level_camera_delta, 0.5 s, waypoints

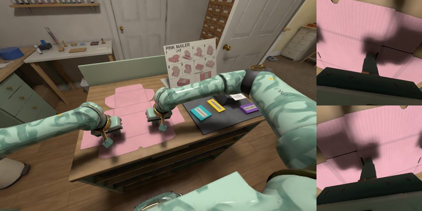R -21 472 315, -25 96 13, -92 -20 -32, 0. L -199 473 260, 13 96 25, -95 20 -25, 0. Base. Head -18 47. Camera 1350, 0 73 68, 100 0 0

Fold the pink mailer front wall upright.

R498488500500499500540 L502488498499500499500 B500500500
